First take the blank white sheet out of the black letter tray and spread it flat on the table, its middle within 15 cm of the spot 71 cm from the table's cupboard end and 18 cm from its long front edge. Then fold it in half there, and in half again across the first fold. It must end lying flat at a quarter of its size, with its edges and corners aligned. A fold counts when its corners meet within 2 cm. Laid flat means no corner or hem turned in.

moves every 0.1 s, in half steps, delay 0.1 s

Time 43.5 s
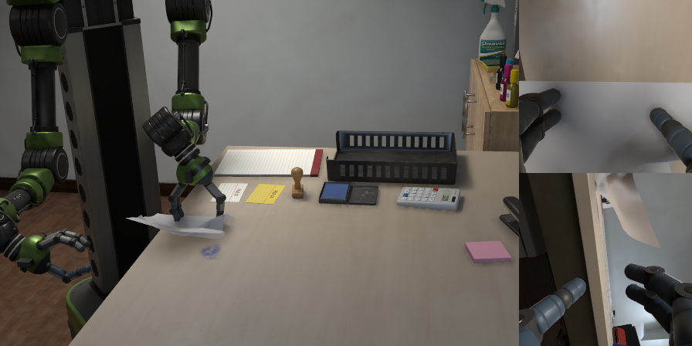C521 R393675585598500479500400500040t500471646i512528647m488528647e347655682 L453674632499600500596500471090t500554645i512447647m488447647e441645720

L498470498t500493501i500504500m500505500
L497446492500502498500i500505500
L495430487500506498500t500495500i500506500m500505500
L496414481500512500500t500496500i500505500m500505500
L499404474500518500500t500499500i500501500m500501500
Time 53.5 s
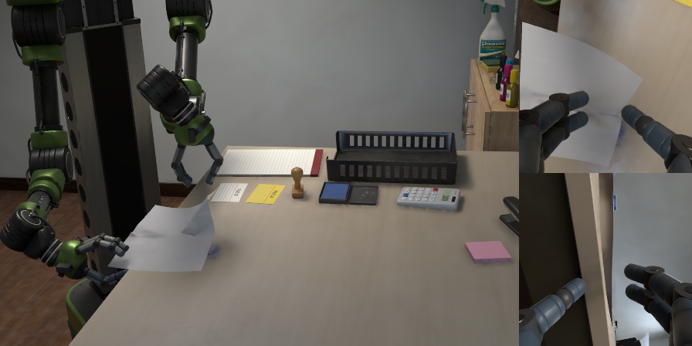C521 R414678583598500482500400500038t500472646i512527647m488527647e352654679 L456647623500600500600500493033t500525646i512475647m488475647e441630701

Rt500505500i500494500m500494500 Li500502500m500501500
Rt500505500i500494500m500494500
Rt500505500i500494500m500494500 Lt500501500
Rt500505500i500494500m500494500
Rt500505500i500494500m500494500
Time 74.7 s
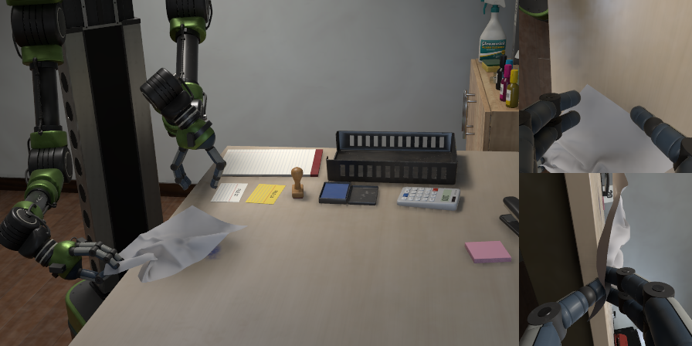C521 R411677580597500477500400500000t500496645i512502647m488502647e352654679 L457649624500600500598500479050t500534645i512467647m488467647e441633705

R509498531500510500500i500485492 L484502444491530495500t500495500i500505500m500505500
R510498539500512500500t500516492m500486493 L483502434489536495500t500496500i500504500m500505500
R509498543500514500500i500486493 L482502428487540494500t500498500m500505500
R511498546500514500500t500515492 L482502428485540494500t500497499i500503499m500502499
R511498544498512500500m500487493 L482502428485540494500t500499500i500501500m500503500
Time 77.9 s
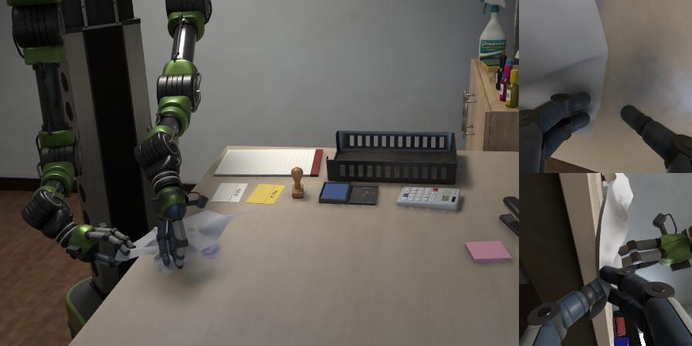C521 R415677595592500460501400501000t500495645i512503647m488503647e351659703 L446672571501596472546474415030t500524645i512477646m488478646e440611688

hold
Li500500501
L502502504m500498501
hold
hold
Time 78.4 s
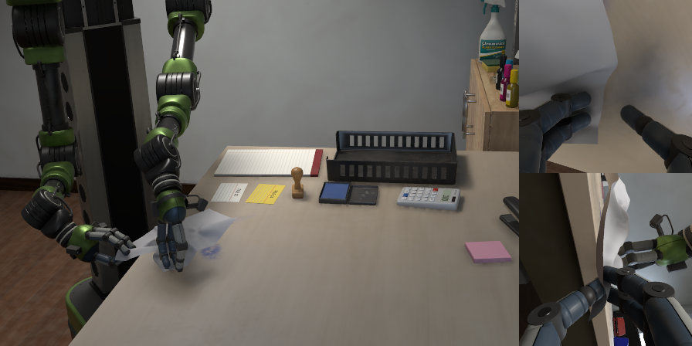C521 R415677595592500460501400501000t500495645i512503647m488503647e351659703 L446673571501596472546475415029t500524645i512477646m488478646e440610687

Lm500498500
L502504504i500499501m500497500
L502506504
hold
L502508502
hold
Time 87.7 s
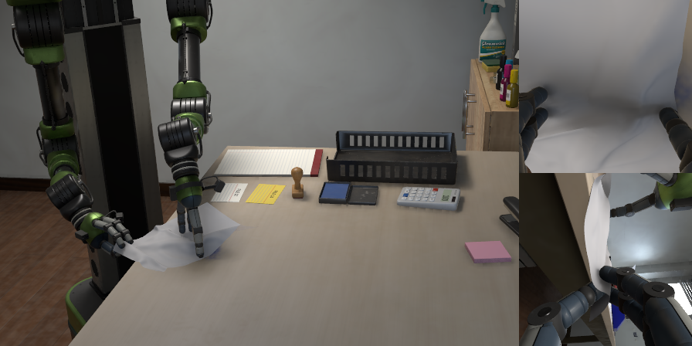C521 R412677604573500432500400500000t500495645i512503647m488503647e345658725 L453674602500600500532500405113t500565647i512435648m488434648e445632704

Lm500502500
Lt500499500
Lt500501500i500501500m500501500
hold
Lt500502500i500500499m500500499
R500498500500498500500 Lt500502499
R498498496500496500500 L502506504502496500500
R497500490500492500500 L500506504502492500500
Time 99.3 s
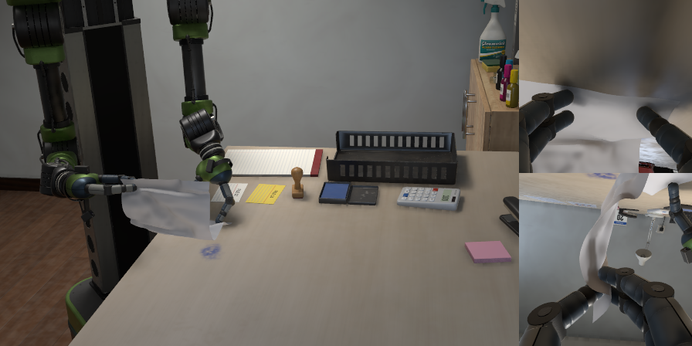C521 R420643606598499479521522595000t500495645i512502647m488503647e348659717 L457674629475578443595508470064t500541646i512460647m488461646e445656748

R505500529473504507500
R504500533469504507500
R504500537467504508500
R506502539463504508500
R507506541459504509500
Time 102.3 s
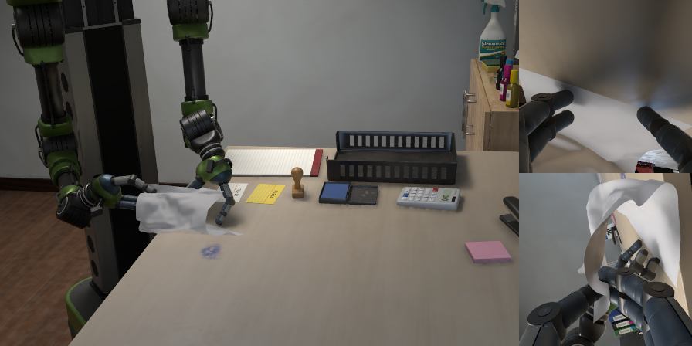C521 R425658631597500475506597524000t500495645i512501647m488503647e343657729 L457674629475578443595508469064t500541645i512460646m488461646e445656747

L507488531t500522499i500482500m500483500
R500500502 L513472548502498500500t500533497i500473499m500478500
L520454555502496502500t500531497i500472500m500474500
L533434550508492505500t500512501i500483500m500482500
L546420539515486508500t500502501i500492499m500489499
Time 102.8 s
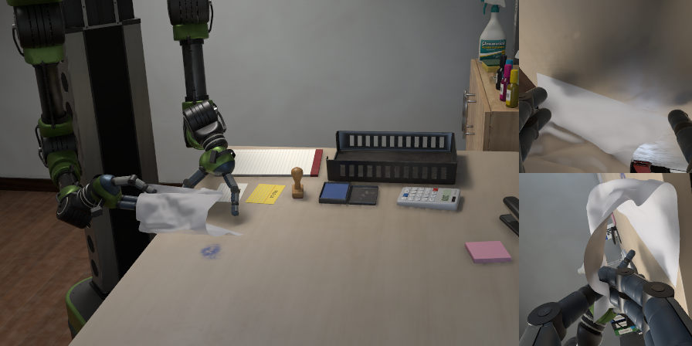C521 R426658631597500475506597524000t500495645i512501647m488503647e343657729 L459669637475579444595509471126t500577644i512429647m488432647e445657751

L558406523521482512500i500499500
R500500500 L564404507524478515500m500499500
L559416478528476519500
L548434449532476522500
L535454421534478524500
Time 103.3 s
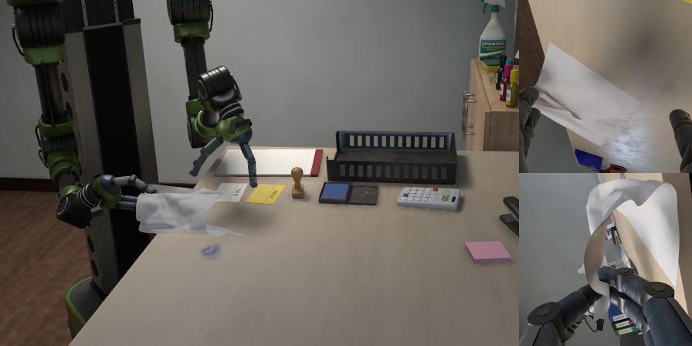C521 R426658631597500475506597524000t500495645i512501647m488503647e343657729 L471651639474584453597523488126t500575645i512426647m488426647e451653737

L527468406533478526500
L523476400531478528500
L517480399531478528500
L503488406529480529500
L483500418527484531500
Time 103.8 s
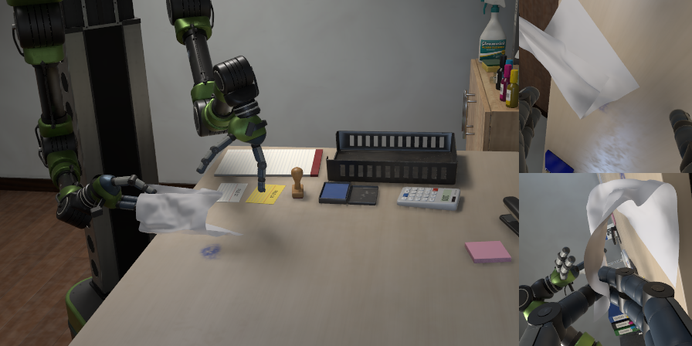C521 R426658631597500475506597524000t500495645i512501647m488503647e343657729 L476645618463587469590542511126t500575645i512426647m488426647e460634708

L457518435524490533500
L441534453520494534500
L441546469513496528500
L454552481508498521500
L473550491
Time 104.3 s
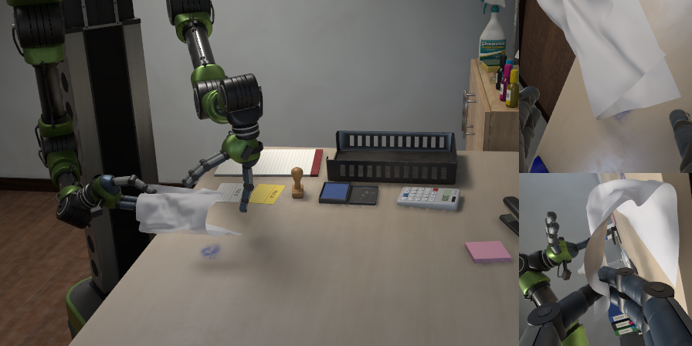C521 R425658631597500475506597524000t500495645i512501647m488503647e343657729 L467651606445581480577559524126t500575645i512426647m488426647e463618694

L488542499
L496528502
hold
hold
hold
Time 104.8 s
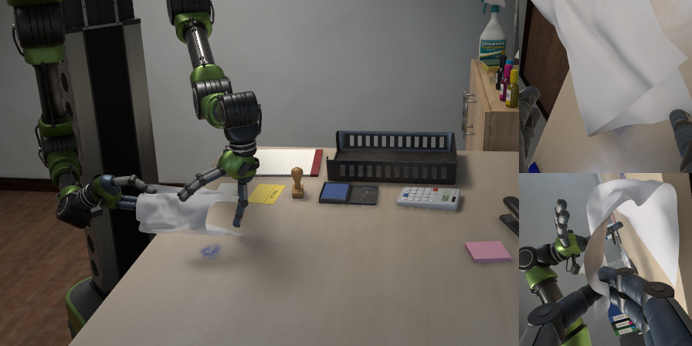C521 R425658631597500475506597524000t500495645i512501647m488503647e343657729 L464658605442579480575561525126t500575645i512426647m488426647e462618694

hold
L500506504500498500500
L497514506
L495522508500496500500
L495524506
L498522504
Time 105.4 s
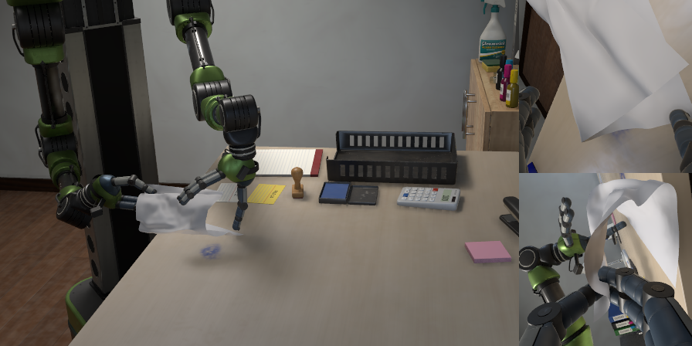C521 R425658631597500475506597524000t500495645i512501647m488503647e343657729 L464661606442579480575561526126t500575645i512426647m488426647e462619695

L500520504
hold
L500506502
hold
Lt500501500
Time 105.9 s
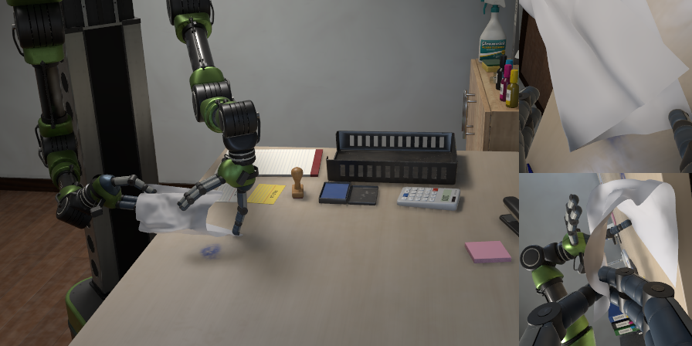C521 R425658631597500475506597524000t500495645i512501647m488503647e343657729 L464663606443579479575561526126t500574645i512426647m488426647e461620696

hold
hold
R506502503498504500500 L497502508500498502500
R511504505498510500500 L497502512500494502500
R519506508498516500500 L494502515500492504500t500502500
R521508510498518500500 L494502517500492504500
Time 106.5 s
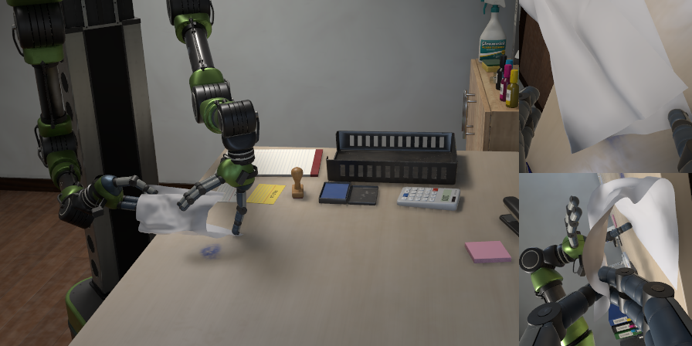C521 R427659631596500472507597523000t500495645i512501647m488503647e342657729 L463663606444580478575560528126t500574646i512426647m488426647e461621696

R523510511498520500500 L494504519500492502500t500502499
R523514511498520502500 L494504519500490502500
R523518511498520502500 L494504517500490502500
R521524512498518502500 L494504517500492504500
R517530510498516502500 L496504514500494504500
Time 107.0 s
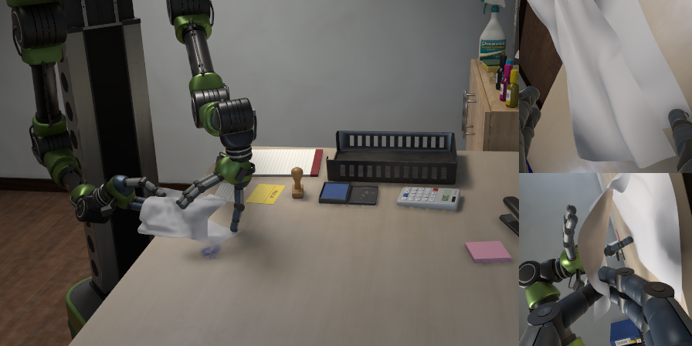C521 R431662633591500458509597520000t500495645i512501646m488503647e338656730 L462663609445580474573560532126t500575646i512426647m488426647e460626700

R513532510498512502500 L497504510t500502499
R509530507 L497504506502498502500
R506524505498504502500
R504514502
R502506502500502500500 Lt500503499
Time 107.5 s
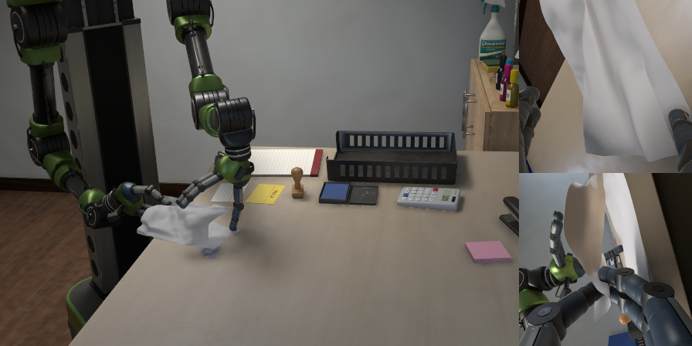C521 R434668634588500452510598518000t500495645i512501646m488503647e336656728 L462663610446580473572560534126t500575646i512426647m488426647e460627701

hold
hold
hold
R502502500 L496506502502500496500
R502504500500498500500 L492510499507498491500
R502506498 L488514497510498483500t500503498
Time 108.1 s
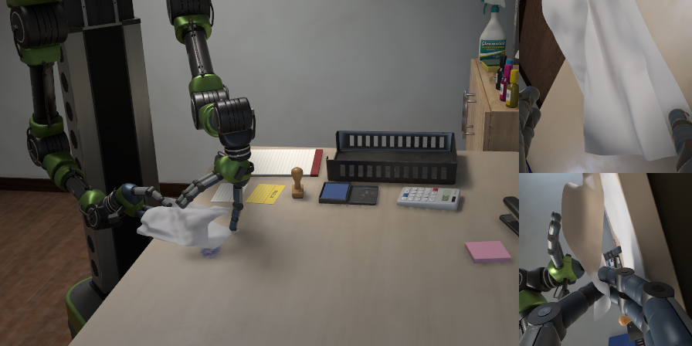C521 R434669634587500451510598519000t500495645i512501646m488503647e336656728 L462663610446580474573560534126t500575646i512426647m488426647e459627701

R502506498500496500500 L486516496513498477500
R502506498 L484518496513498473500
R502506498 L484520496513500471500
R502504500500498500500 L484520496514500469500
L486520496515500470500
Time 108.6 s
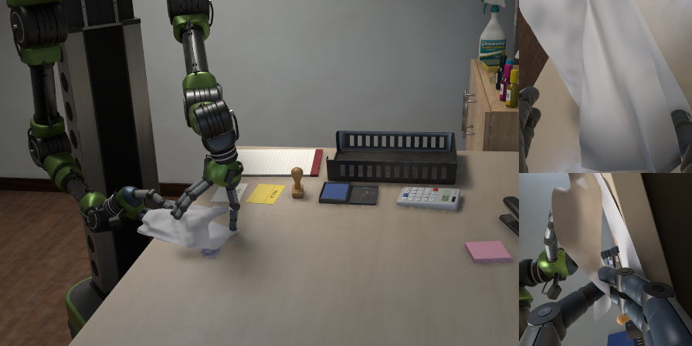C521 R434670634588500453510598519000t500495645i512501646m488503647e337657727 L460667609461590481581543539126t500576645i512426647m488426647e454624697

L486522496515500470500t500501500
L488520497514500469500
L488520497514500469500
L490518499513500473500t500499501
L494516499511500477500
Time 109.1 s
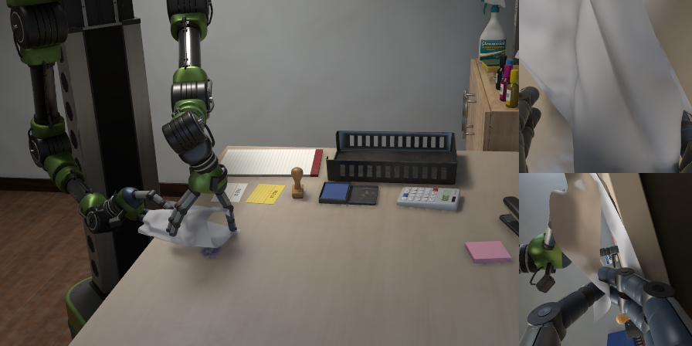C521 R434671634589500454510598519000t500495645i512501646m488503647e337657727 L458671608483598492588519543126t500577644i512426647m488426647e447617692

L494514499508500479500t500498501
L496512500508500483500
L496510502506500487500t500498501
Lt500497501
hold
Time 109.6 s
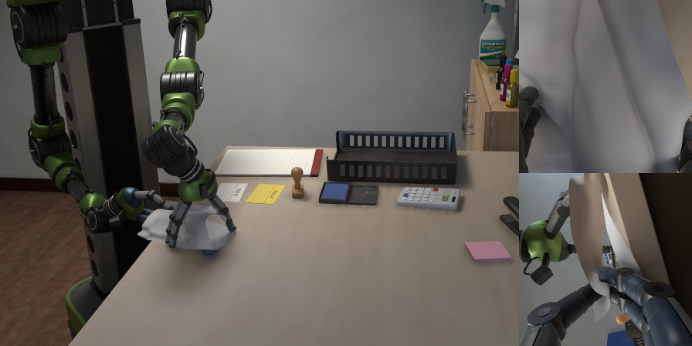C521 R434671634589500454510598519000t500495645i512501646m488503647e337657727 L457675608499600499590502544126t500577645i512426647m488426647e442609686

Lt500497501
Lt500497501
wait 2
Li500501500
hold
L500502502500500498500
L500504502i500502501
L500504502500500498500
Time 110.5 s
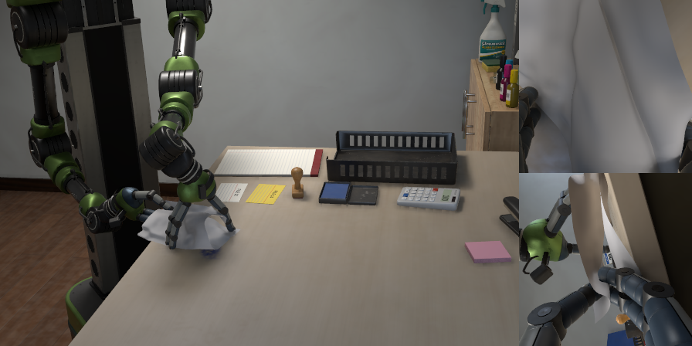C521 R434671634589500454510598519000t500495645i512501646m488503647e337657727 L457675608500600500590500544126t500575645i512425646m488426647e442608686

hold
L502498504
L504486504500498500500
L513470510500500500500
R500498502 L523452513t500500501i500502501
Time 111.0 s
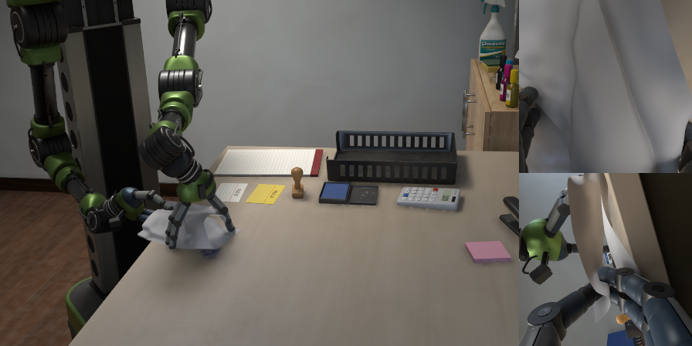C521 R434671634589500454510598519000t500495645i512501646m488503647e337657727 L457674608500600500590500544126t500574646i512426646m488426647e442608686

L523442513500510500500t500501500i500501500
L511436507500524500500i500499500
L502448502500526500500t500501499
L498468502500518500500
hold
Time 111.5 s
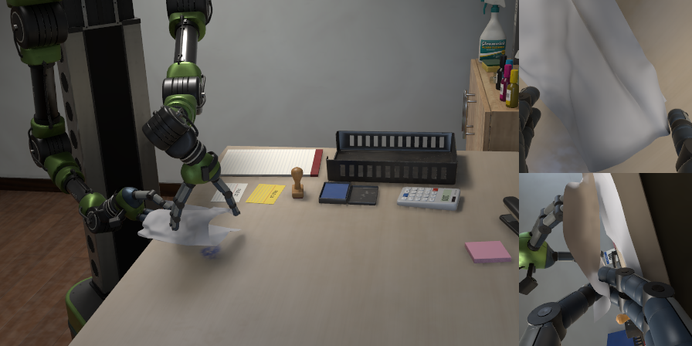C521 R434671634589500454510598519000t500495645i512501646m488503647e337657727 L460663609500600500594500534126t500574646i512426647m488426647e443614689

hold
hold
L494482497500516500500t500495500i500505500m500505500
L489466493500532500500t500488500i500512500m500512500
L483460490500544500500t500488500m500511500
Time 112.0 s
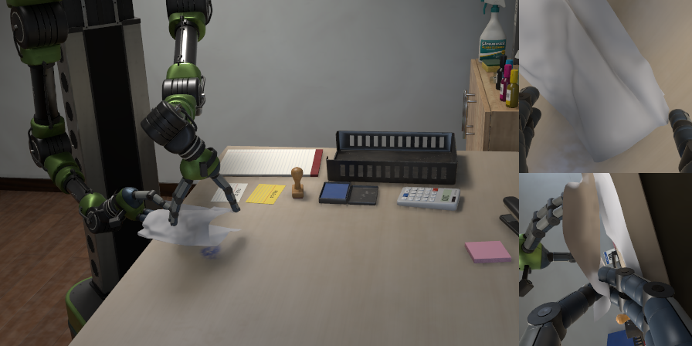C521 R434671634589500454510598519000t500495645i512501646m488503647e337657727 L459661609500600500596500529126t500574646i512427647m488427647e443615690

L481468492500546500500t500496500i500500499m500500499
L481482494500546500500t500495501i500502500m500503500
L481490494500546500500t500498500i500503500m500503500
L481494494500546500500
L481496494498546500500t500499500i500501500
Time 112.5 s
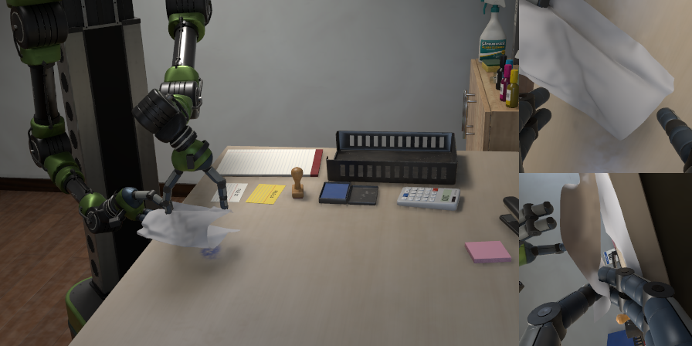C521 R434671634589500454510598519000t500495645i512501646m488503647e337657727 L455656606500600500600500497107t500562646i512437647m488438647e440617692

L481496492498546500500t500492501i500506501m500507501
L483496494498546500500t500498500i500501500m500502500
L483496494500542500500t500494501i500505501m500505501
L484496496500538500500t500504499i500499499m500497499
L486496496500532500500
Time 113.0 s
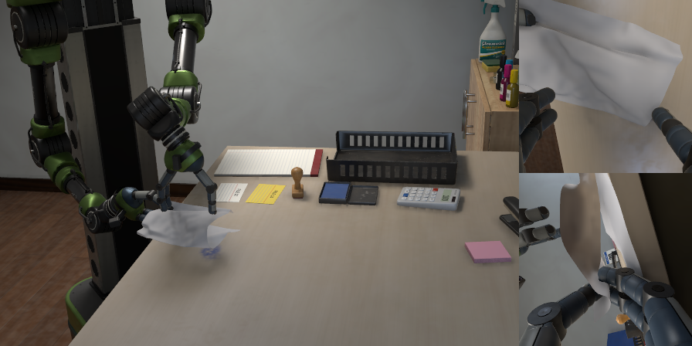C521 R434671634589500454510598519000t500495645i512501646m488503647e337657727 L451655604500600500593500463098t500557647i512441647m488443647e439621694

L490498499498524500500
L494498499498514502500
Li500499500
L500498502500502500500
hold
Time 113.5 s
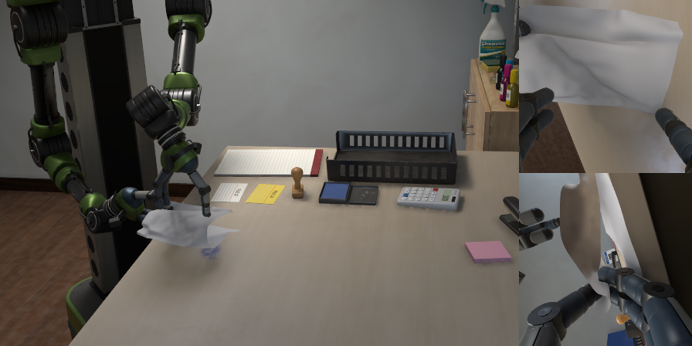C521 R434671634589500454510598519000t500495645i512501646m488503647e337657727 L449655603500600500586500448103t500560646i512441647m488440646e439623696

hold
L500512500
L498526498
L498538498
L496540496
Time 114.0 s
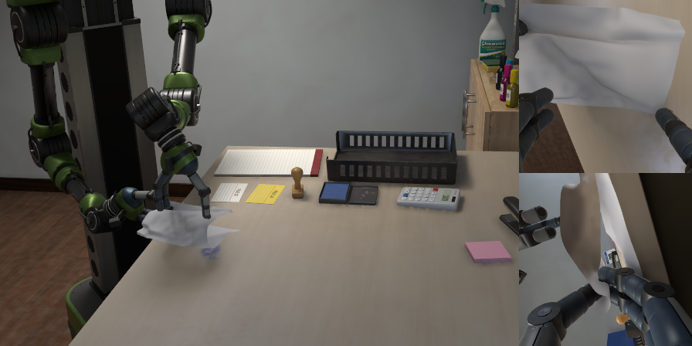C521 R434671634589500454510598519000t500495645i512501646m488503647e337657727 L449657603500600500586500448104t500561646i512440647m488440646e439623696

L496542496
L495542491
L493540491
L491538489
L493536489
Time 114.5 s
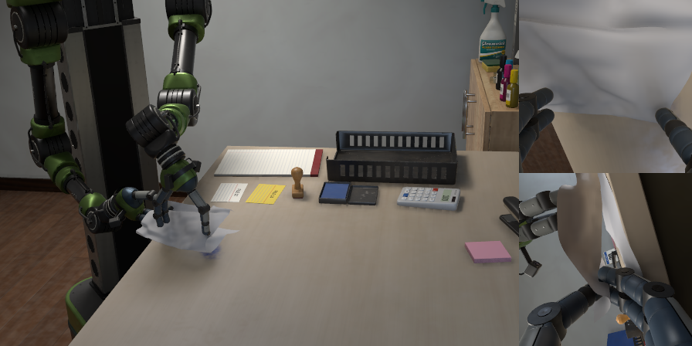C521 R434671634589500454510598519000t500495645i512501646m488503647e337657727 L448666601500600500586500448104t500561646i512440647m488440646e438623696

L495534491
L496528496
L498522498
L498514500
hold
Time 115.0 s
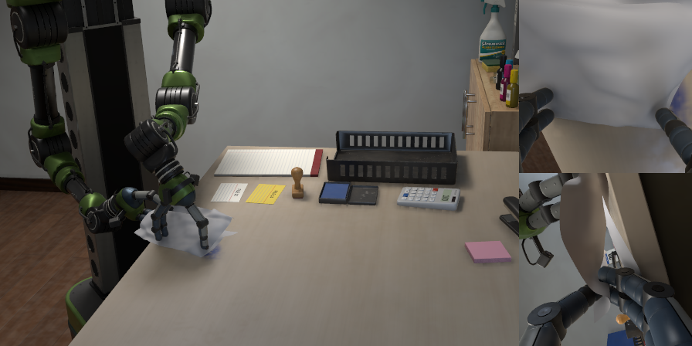C521 R434671634589500454510598519000t500495645i512501646m488503647e337657727 L447673599500600500586500448104t500561646i512440647m488440646e438621695

hold
Lt500501500
Li500501500
hold
L502500502
L502504502
L502506502
hold
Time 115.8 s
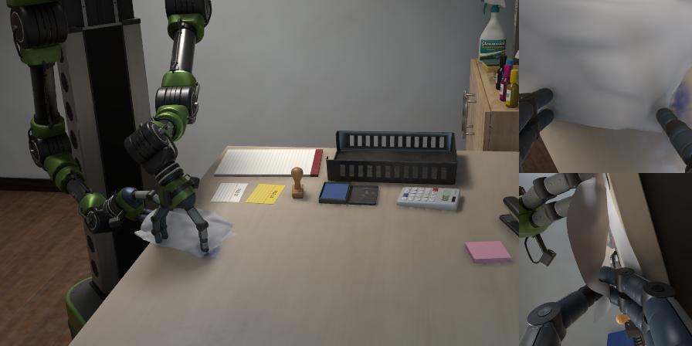C521 R434671634589500454510598519000t500495645i512501646m488503647e337657727 L447674599500600500586500448105t500561646i512440646m488440646e438621694

L500506502
hold
hold
Li500502501
Lt500499500m500501501
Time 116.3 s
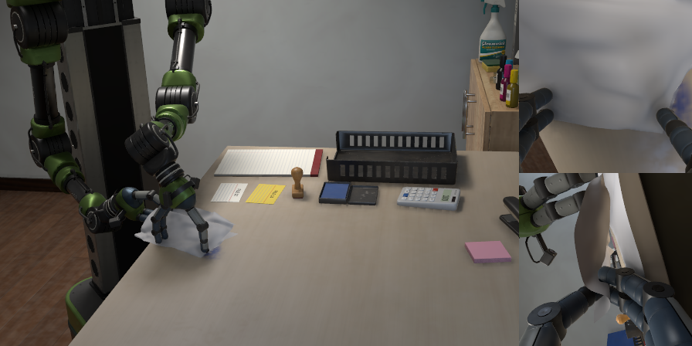C521 R434671634589500454510598519000t500495645i512501646m488503647e337657727 L447675599500600500586500448105t500562646i512439646m488440646e438621694

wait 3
R500496502t500512494i500490495m500489494 L500508504500500500500
Rt500502497i500500498m500498497
R500496502t500491500i500511500m500509499 Li500502501
Rt500487501i500514500m500513499 Lt500499500m500501500
Rt500486502i500515501m500513500
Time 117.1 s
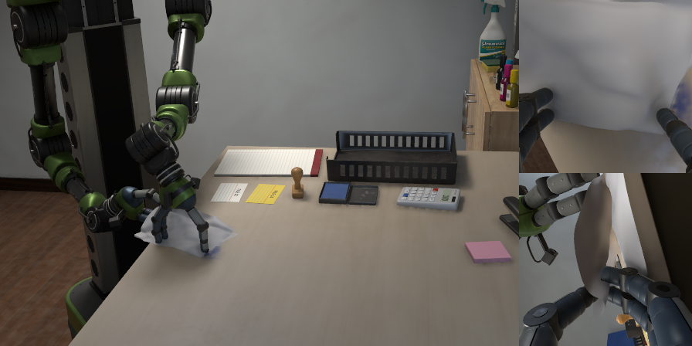C521 R434670634589500454510598519000t500491644i512505645m488507646e337657727 L447675599499600501585501448105t500562645i512440647m488440647e438621694

Rt500493501i500514502 L502508502i500502501
R491504507t500498500i500514502m500508501
R483506512i500514502m500508502
R470508519i500514502m500508502
R461506522i500513502 Li500503500
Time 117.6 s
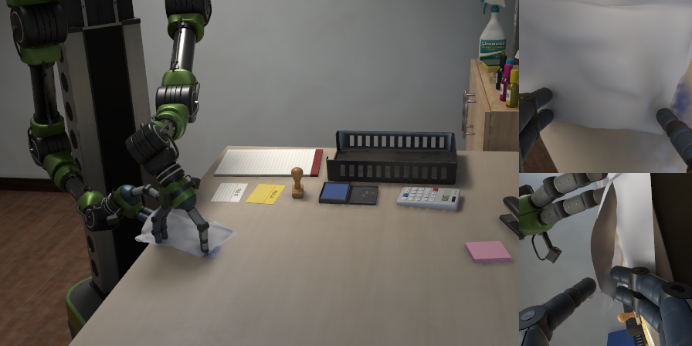C521 R432669635589500454510598519017t500482645i512516646m488516646e337656728 L447675599499600501586501448105t500561645i512439647m488439647e438621694

R453502523 Li500504500
R451498525i500497500m500499500 Lm500502500
R453500525i500492500m500496500
R461498522 Lt500499501
R476500513 L500506502500500500500
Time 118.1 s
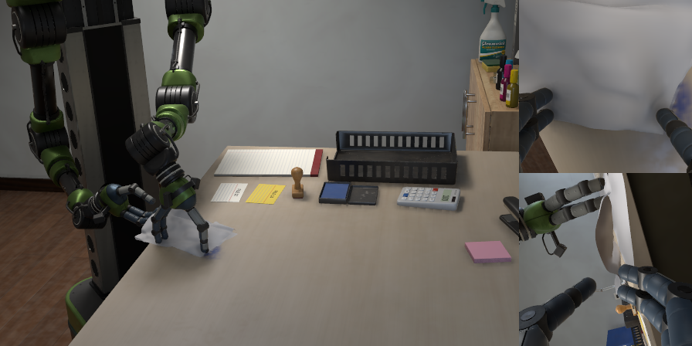C521 R423670639589500454509598519020t500482645i512520647m488518647e334654736 L447675599499600500586501448105t500561645i512440646m488440646e438621694

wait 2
Ri500499500 Li500503501
hold
Lm500502501
R491498493500496500500t500492500i500508500m500508500 L506508505500496500500
R474498477500488498500t500487500i500513500m500513500 L513508508500488500500
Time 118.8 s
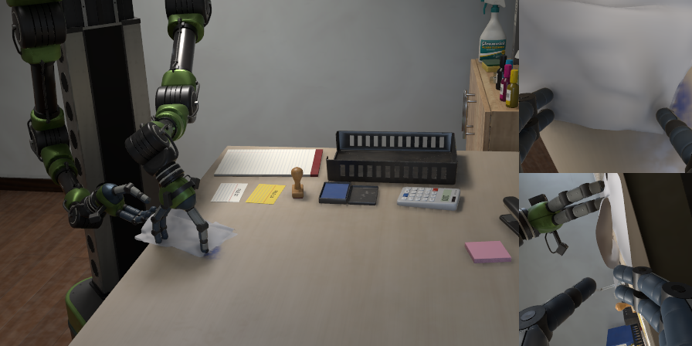C521 R420670640589500454510598519018t500482645i512517647m488517647e334653739 L447675599499600500586501448104t500561646i512440646m488440646e438621694

R453498454504478496500 L521508510500478500500
R435498434510468497500 L529508513500468500500t500499500i500504501
R426498421521466494500 L532508516500464500500
R431496414535470492500 L536508518500460500500
R447494416546478487500 L536508518500458500500
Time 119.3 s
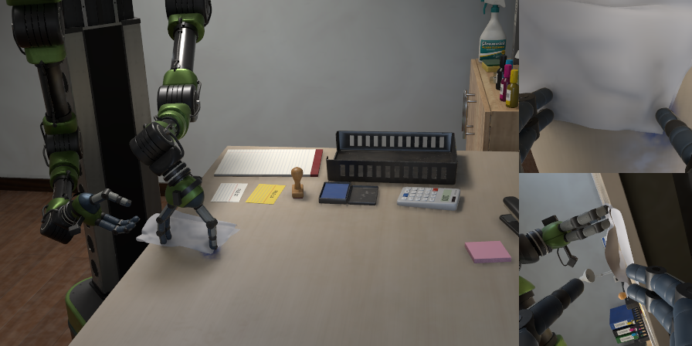C521 R409670629596500471509596528043t500469645i512529647m488529647e346656732 L451675600499600500594501465104t500561646i512439646m488439647e439620693

R465490422554488486500 L538508518502458500500
R476490429556494486500 L538508518502458500500
R480490431558498488500 L538508518502458500500i500505501
R479492433558498488500 L536508518502458500500
R481494435558500488500 L536508518502458500500m500503500
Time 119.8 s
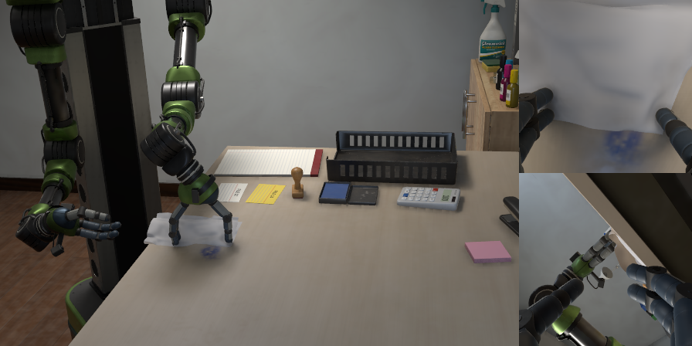C521 R402668612598500479513576564044t500469645i512529647m488530647e350659719 L458675603499600499600501494104t500561645i512440647m488440647e442617691

R484496444558500486500 L536508518502458500500
R485498450556500486500 L534508518500462500500
R487498458556500488500 L530508517500466500500
R490500465558500488500 L526508515500472500500
R491502469558502488500 L521502512502478500500m500501500
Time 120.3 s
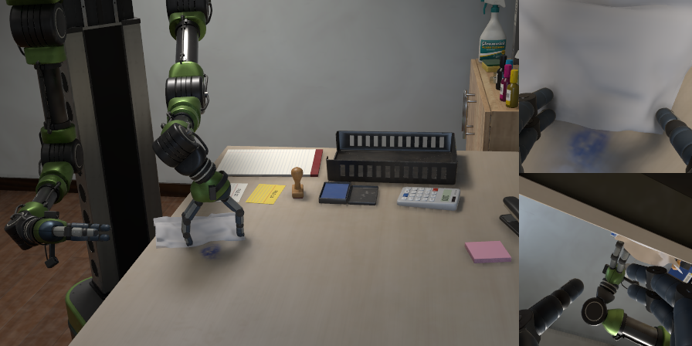C521 R398668600598499480518541589044t500469645i512529647m488530647e350659712 L465675606499600499598501522103t500561645i512440647m488441647e445614689

R491502469558502488500 L513490510
R491502469558502488500 L505474507500496500500m500500501
R491502471558500488500 L500456504500504500500t500500501m500499500
R489502473558500488500 L495448506500512500500t500501500i500499500m500498500
R489502473558500488500 L493448505500522500500i500497500
